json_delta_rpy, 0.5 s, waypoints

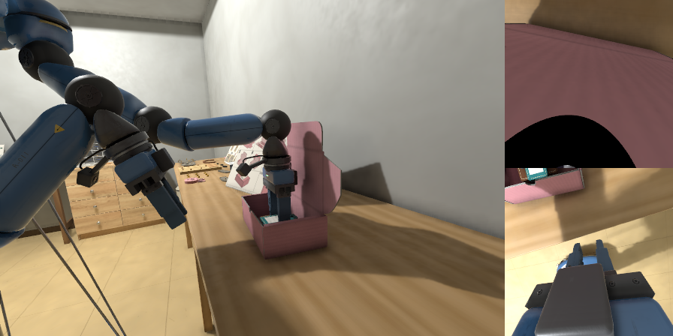R 410 -169 119, 42 -1 -91, 0 -100 0, 28. L 640 -69 41, 0 0 -100, -1 -100 0, 56. Base. Camera 458 -576 264, 23 96 -18, 97 -24 -7

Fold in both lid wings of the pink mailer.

{"right": {"position": {"x": 13.9, "y": -4.1, "z": 6.5}, "rotation": {"roll": 0.6, "pitch": -1.3, "yaw": 4.5}}, "left": {"position": {"x": 0.3, "y": 0.0, "z": 20.2}, "rotation": {"roll": 0.0, "pitch": -0.1, "yaw": 0.0}, "grip": 0.67}}
